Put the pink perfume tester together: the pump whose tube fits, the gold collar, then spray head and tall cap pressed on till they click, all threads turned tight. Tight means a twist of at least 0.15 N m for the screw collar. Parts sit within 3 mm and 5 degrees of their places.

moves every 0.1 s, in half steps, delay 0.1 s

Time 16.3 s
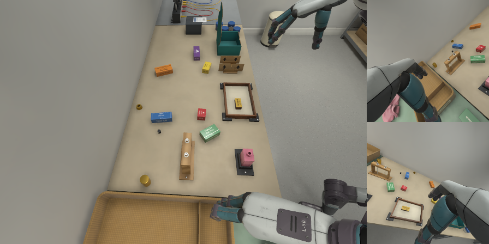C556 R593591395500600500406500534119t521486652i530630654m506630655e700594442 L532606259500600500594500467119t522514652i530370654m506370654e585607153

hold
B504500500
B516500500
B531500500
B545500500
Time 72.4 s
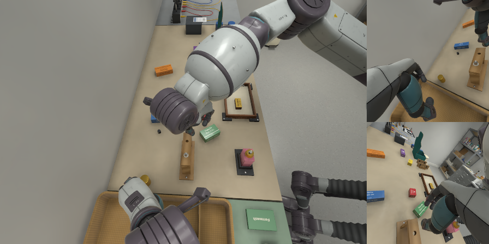C556 R505633338501600499559500581039t521529653i534588655m509588655e575560382 L470629272500600500577500436032t524478637i524406638m509445593e546618165

R434500528503404504500e516488524
R434500528501404504500 L500498500
R434502528500404502500
R432504528500404502500
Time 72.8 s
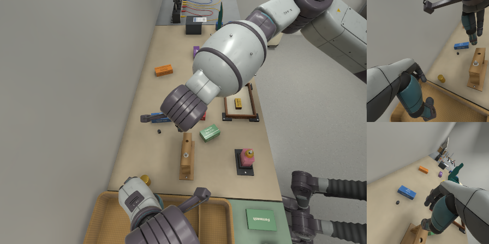C556 R491633344501600499493501600039t521529653i534588655m509588655e578558387 L470629272500600500577500436032t524478637i524406638m509445593e546618166

R434506528499404504500
R436508527499406504500
R440514527498406502500
R443522524498406502500
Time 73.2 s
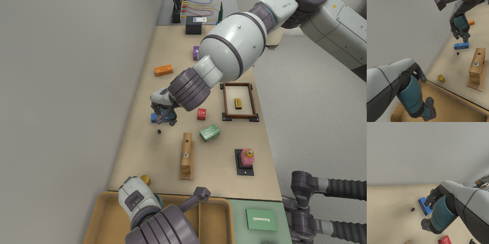C556 R477635350502600500431501572039t521529653i534588655m509588655e583562399 L470629272500600500577500436032t524478637i524406638m509445593e546618166

R451534523499408504500
R459542519496412503500
R468554514496420503500
R475560510496432503500e506568533
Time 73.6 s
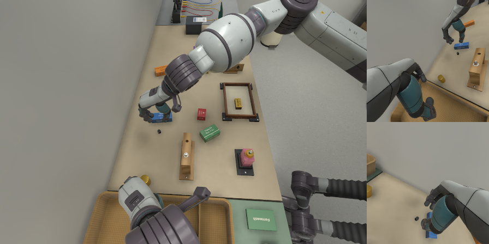C556 R468641353502600501402502522039t521529653i534588655m509588655e588574412 L470629272500600500577500436032t524478637i524406638m509445593e546618166

R487552506498452502500
R496536503498472502500
R500516500498486502500
hold
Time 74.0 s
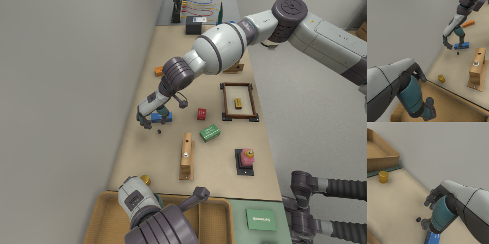C556 R465651355501600501401501483039t521529653i534588655m509588655e588585417 L470629272500600500577500436032t524478637i524406638m509445593e546619166

hold
hold
hold
hold
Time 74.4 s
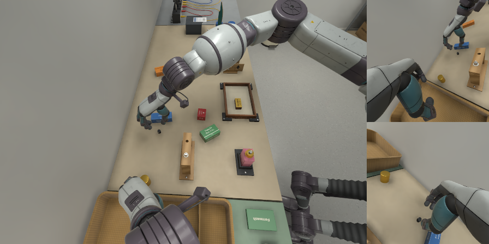C556 R465651355500600500402500482039t521529653i534588655m509588655e588586418 L470629272500600500577500436032t524478637i524406638m509445593e546619166

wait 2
Lt501503504i500496506m500500505
Lt501512512i502484513m499495526
Lt502524516i505473515m498468552
Lt501530510i505475509m499438553
Lt500523503i507483502m499433533
